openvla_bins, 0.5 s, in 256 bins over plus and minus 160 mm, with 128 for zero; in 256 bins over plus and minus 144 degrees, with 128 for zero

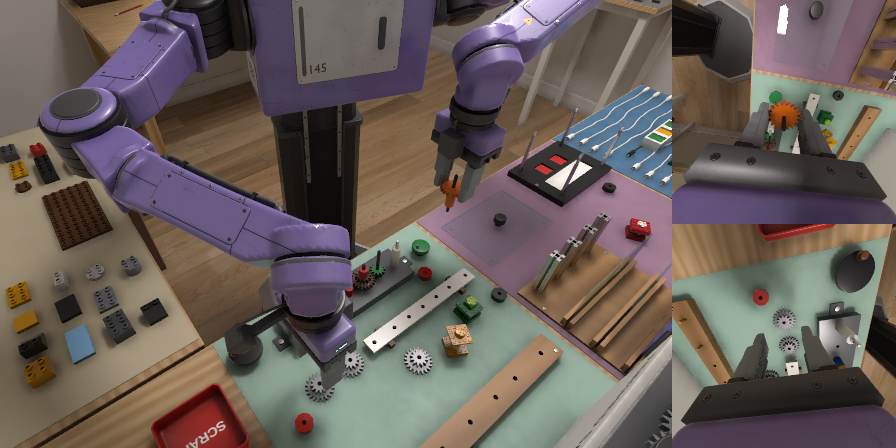R -23 185 552, 1 71 70, -62 -55 56, 48. L 197 -65 685, 0 70 71, 60 57 -56, 42. Base. Camera 1404, 0 -71 -71

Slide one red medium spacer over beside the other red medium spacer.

154 72 164 128 128 129 80 128 128 128 128 128 128 88 128 128 128
